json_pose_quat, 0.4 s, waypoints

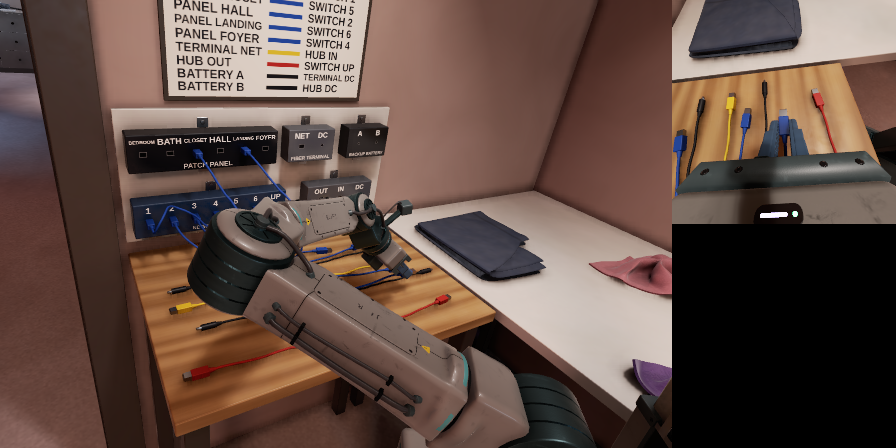R 158 -479 57, -59 -39 -71, -55 84 -1, 14. Base. Camera 301 334 555, 2 -89 -45, -99 -8 11
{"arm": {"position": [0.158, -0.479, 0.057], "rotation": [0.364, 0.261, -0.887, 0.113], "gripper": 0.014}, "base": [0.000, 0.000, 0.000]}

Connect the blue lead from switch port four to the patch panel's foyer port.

{"arm": {"position": [0.237, -0.422, 0.079], "rotation": [0.329, 0.465, -0.798, 0.198], "gripper": 0.000}}
